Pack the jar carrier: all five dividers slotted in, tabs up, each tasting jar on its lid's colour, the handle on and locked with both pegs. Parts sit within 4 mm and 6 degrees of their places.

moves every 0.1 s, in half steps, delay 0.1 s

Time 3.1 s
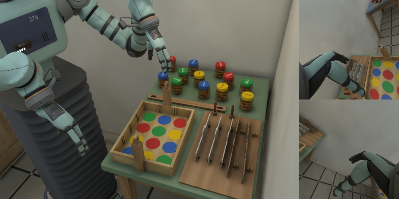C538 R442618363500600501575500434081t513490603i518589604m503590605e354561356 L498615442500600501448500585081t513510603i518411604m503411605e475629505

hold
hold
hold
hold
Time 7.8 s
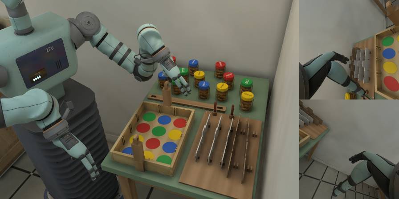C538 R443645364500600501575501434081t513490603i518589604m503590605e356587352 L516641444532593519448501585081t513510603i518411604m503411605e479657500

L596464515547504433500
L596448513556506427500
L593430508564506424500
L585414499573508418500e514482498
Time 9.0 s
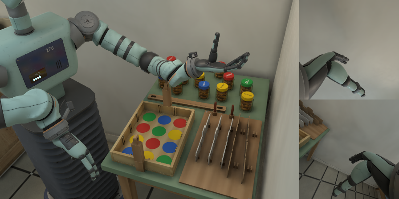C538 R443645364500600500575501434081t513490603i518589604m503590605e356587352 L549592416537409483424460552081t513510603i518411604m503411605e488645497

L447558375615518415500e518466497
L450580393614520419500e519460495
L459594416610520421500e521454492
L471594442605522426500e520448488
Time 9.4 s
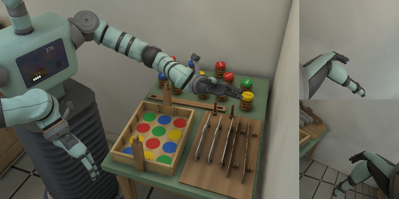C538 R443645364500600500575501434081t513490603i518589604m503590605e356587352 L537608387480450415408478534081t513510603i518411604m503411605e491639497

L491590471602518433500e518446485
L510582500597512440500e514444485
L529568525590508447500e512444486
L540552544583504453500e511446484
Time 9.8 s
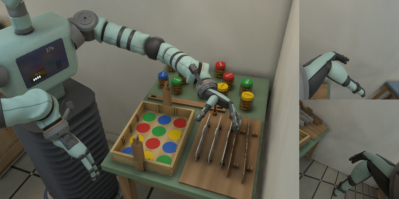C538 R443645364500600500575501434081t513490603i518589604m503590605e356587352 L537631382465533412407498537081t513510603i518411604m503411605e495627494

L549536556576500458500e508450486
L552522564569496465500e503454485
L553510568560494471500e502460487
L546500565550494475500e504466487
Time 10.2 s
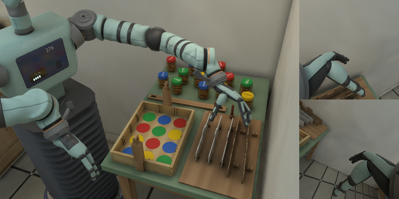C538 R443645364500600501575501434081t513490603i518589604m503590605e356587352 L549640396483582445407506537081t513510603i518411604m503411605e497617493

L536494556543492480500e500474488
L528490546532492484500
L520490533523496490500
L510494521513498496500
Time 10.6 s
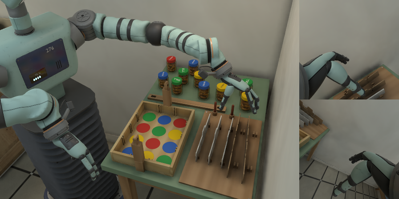C538 R443645364500600501575501434081t513490603i518589604m503590605e356587352 L558640408498596471406508534081t513510603i518411604m503411605e498611492

L499494508504498497500
hold
hold
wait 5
L496526501t500495501i500505501m500506500
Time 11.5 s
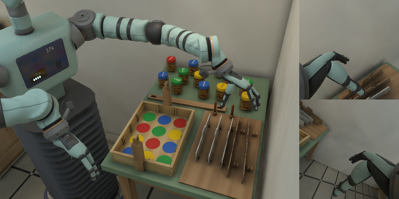C538 R443645364500600501575501434081t513490603i518589604m503590605e356587352 L559640410500597474406509534081t513510603i518411604m503411605e498610492

L496558501t500489501i500511501m500511500
L496582503t500489501i500512501m500512500
L498594502t500488500i500511500m500512500
L498592502t500489500i500511500m500512500
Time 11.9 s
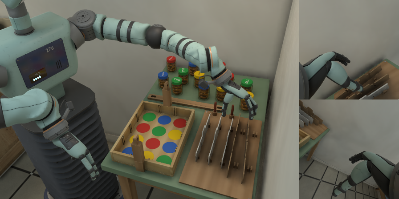C538 R443645364500600501575501434081t513490603i518589604m503590605e356587352 L558652409499597474406508534067t513501605i518422606m503420605e497616493

L496582503t500489500i500511500m500512500
L494560503t500488500i500511500m500512500
L496536503t500489500i500512500m500512500
L496514503t500490500i500512500m500512500
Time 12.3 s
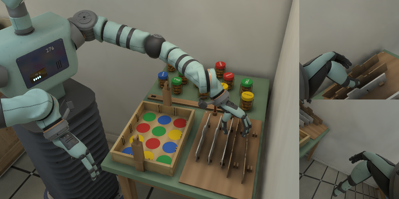C538 R443645364500600501575501434081t513490603i518589604m503590605e356587352 L558670410499597474406508534040t513488605i518435606m504435605e495624491

L496502503t500490500i500506500m500505500
Lt500496500i500505500m500505500
Lt500495500
Lt500493498i500507498m500504499
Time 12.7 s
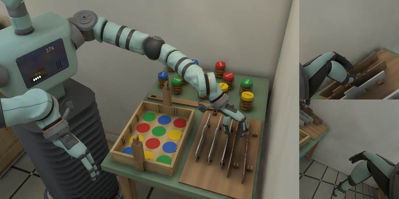C538 R443645364500600501575501434081t513490603i518589604m503590605e356587352 L558673410500597474406509534019t513477605i518445606m504445605e494625491

Lt500498500i500501500m500501500
Li500499500
Lm500499500
hold
hold
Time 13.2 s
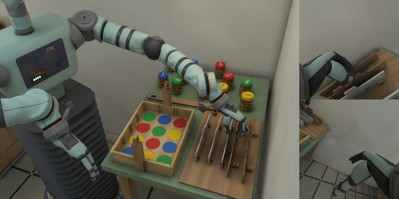C538 R443645364500600501575501434081t513490603i518589604m503590605e356587352 L558673409500597474406509534014t513474605i518448605m504447605e494625491

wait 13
L498516502500502498500
L501536504499502496500
L501536504
L498526502t500496500i500503500m500502500
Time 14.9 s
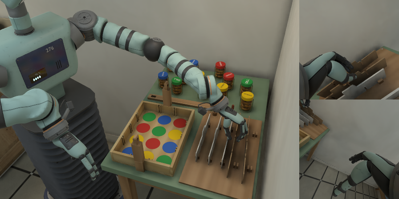C538 R443645364500600501575501434081t513490603i518589604m503590605e356587352 L559677410501597474407510535014t513474605i518448605m504447605e493627490

L496514503t500493500i500505500m500505500
L496504503i500505500
Lt500494500i500506500m500505500
Lt500494500i500506500m500505500
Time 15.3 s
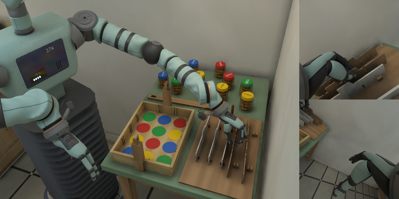C538 R443645364500600501575501434081t513490603i518589604m503590605e356587352 L559681410501597474407510535005t513469605i518452606m504451605e492629489

Li500506500m500505500
Lt500496499i500503499m500501500
Lt501492497i499505498m500501499
Lt501487495i499506497m500502498
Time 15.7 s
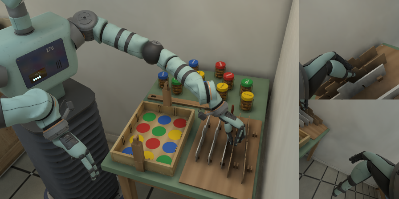C538 R443645364500600501575501434081t513490603i518589604m503590605e356587352 L559681410501597474407510535000t513468606i518456606m503455606e492629488

Lt501485494i499506497m500503498
Li500506497
L496492503t502486495i500506497m500502499
L496464503i500506497
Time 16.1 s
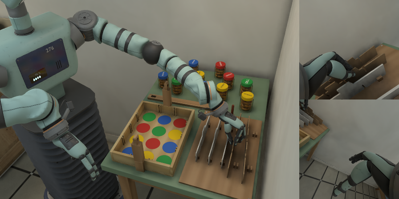C538 R443645364500600501575501434081t513490603i518589604m503590605e356587352 L559681410501597474407510535000t512467605i517457606m503455605e492629488

L496430503e515468514
L491408504
L485396505
L477394508
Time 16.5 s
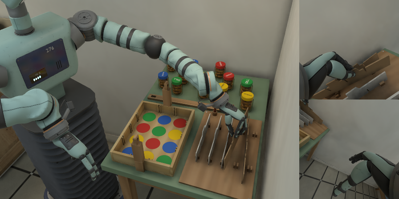C538 R443645364500600501575501434081t513490603i518589604m503590605e356587352 L558669410501597474407510535000t512467605i518458605m503454605e495623493

L467396510502500500500
L452404515
L440414517e512460532
L427426521502500500500
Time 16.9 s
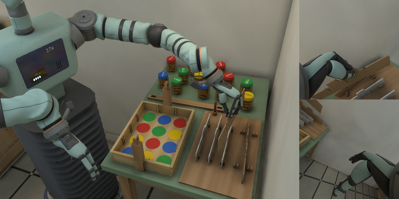C538 R443645364500600501575501434081t513490603i518589604m503590605e356587352 L551647412502597475407511534000t512467605i518458605m503454605e499615500

L415440523
L407456525502502500500
L401468528
L399480528504500501500
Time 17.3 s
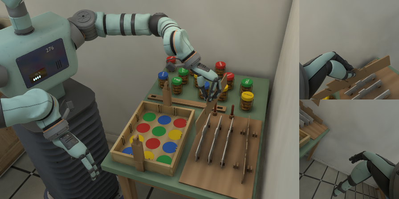C538 R443645364500600501575501434081t513490603i518589604m503590605e356587352 L534634417503597475407512535000t512467605i518458605m503454605e501608509

L397490528
L397496528502500500500
L395498527502500500500
L395498529504500501500
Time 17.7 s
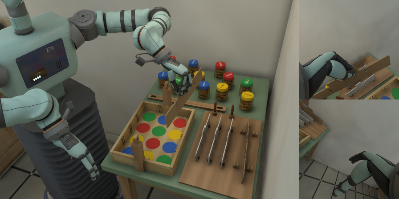C538 R443645364500600501575501434081t513490603i518589604m503590605e356587352 L511631423504597476407513535000t512467605i518458605m503454605e501605515

L395498529504500501500
L395498527
L401504526504500499500
L420534520
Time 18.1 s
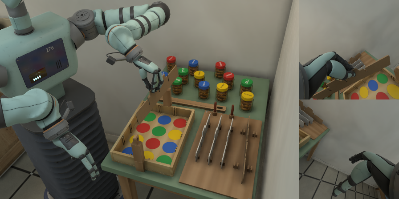C538 R443645364500600501575501434081t513490603i518589604m503590605e356587352 L489631429505597478407513535000t512467605i518458605m503454605e501599512

L444566514
L469588510
L491596504
L498594502
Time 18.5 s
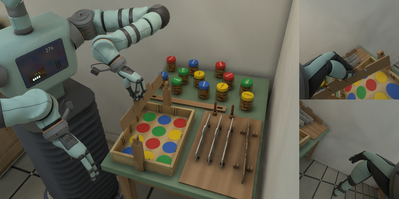C538 R443645364500600501575501434081t513490603i518589604m503590605e357587352 L476645432506598479407513535000t512467605i518458606m503454605e500602506

R498496502 L498586502t504486495i499504498m501504498
L496562503
L498536502
L498516502
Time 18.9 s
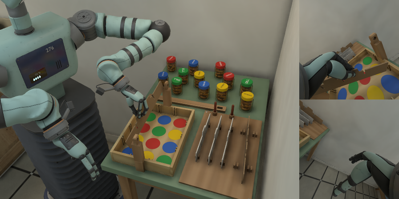C538 R443645364500600501575501434081t513490603i518589604m503590605e356587352 L476663432506598480407512535000t512467605i518457606m504454605e500616507

hold
hold
hold
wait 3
L500498502493494507500
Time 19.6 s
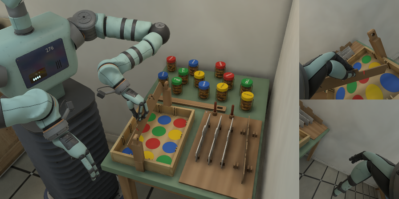C538 R443645364500600501575501434081t513490603i518589604m503590605e356587352 L476666433505598480407512535000t512467605i517457606m504454605e499618507

L504498501484490513500
L507498503480488516500
L507498503478488516500
L505500503478488516500
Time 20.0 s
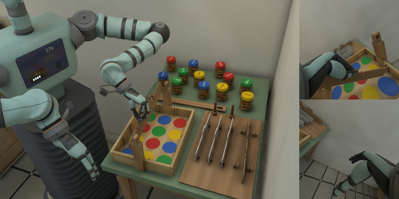C538 R443645364500600501575501434081t513490603i518589604m503590605e356587352 L477666432499596471404508528000t512467605i517457605m504454605e500619511

L505500503478488516500
L504498501482490515500
L504498501486492513500
hold
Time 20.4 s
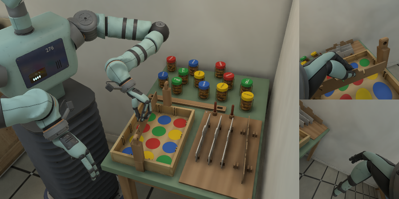C538 R443645364500600501575501434081t513490603i518589604m503590605e356587352 L478666432491589456402499519000t513467605i517457606m504455605e499622518

L498496500496498501500
hold
L498498502500500500500
L498498502
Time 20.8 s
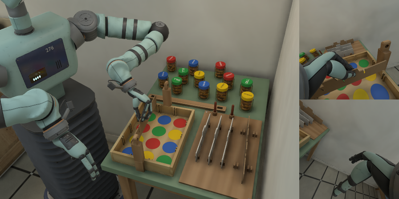C538 R443645364500600501575501434081t513490603i518589604m503590605e356587352 L479666432489587452401497517000t513467605i517457606m504455605e499623520

hold
hold
hold
L500500500513506496500
L500504498523510492500
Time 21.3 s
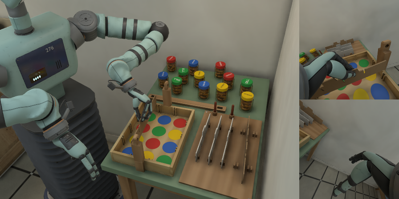C538 R443645364500600501575501434081t513490603i518589604m503590605e356587352 L479666432489588454402497518000t513467605i517457606m504455605e499623520

L498502498515508493500
L498502500
L498508500502500500500t504485495i500505498m499503499
L498514500502500500500
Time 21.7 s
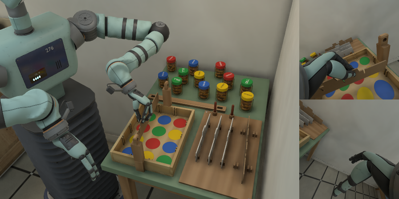C538 R443645364500600501575501434081t513490603i518589604m503590605e356587352 L479668432491592463402499522000t513467605i517457606m504455605e499621516

L495512495
L494506491
L497506494496500501500
L498510502491500504500
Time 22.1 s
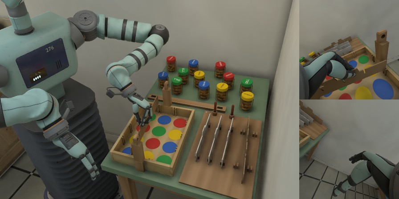C538 R443645364500600500575501434081t513490603i518589604m503590605e356587352 L478671430490593464402499522000t513467605i518457606m503454605e499624514

L499516508489500504500
L501518508489500504500
L501510506
hold
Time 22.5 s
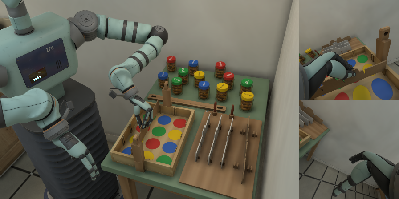C538 R443645364500600501575501434081t513490603i518589604m503590605e356587352 L479675431488589457403497522000t513467605i518457606m503454605e498627519

hold
hold
hold
hold
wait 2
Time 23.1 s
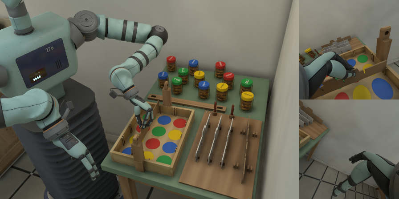C538 R443645364500600501575501434081t513490603i518589604m503590605e356587352 L479675431488589456403497522000t513467605i518457606m503454605e498627520

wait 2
L500512500
L498528500502500500500
L498526500
L498518500t502489496i499503499m501502499
